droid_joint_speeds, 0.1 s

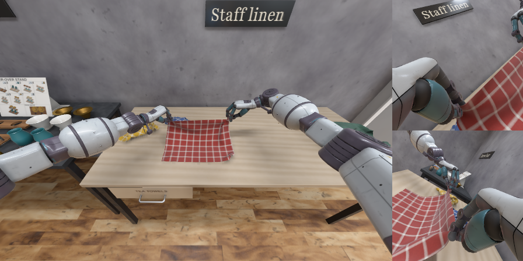R joints 93 35 -67 46 -48 73 95, 900 -227 964, 7 42 -91, 15 90 42, 0, tips 21 68 146, 34 56 150, 5 70 155. L joints 86 51 -78 89 47 -6 27, 896 174 963, 51 -36 -78, -64 44 -62, 0, tips 18 -52 153, 30 -62 155, 3 -62 154. Torso joints 481. Base. Head 0 40. Camera 200 0 1454, 76 0 -64, 0 -100 0

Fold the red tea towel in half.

[-0.01, 0.01, 0.00, 0.06, 0.00, -0.07, 0.05, 1.00, 0.000, 0.000, 0.000, 0.000, 0.000, 0.000, 0.000, 0.000, 0.000, 0.05, 0.02, -0.06, -0.01, 0.04, 0.03, 0.00, 1.00, 0.000, 0.000, 0.000, 0.000, 0.000, 0.000, 0.000, 0.000, 0.000, 0.000, 0.000, 0.000, 0.00, 0.00, 0.00]
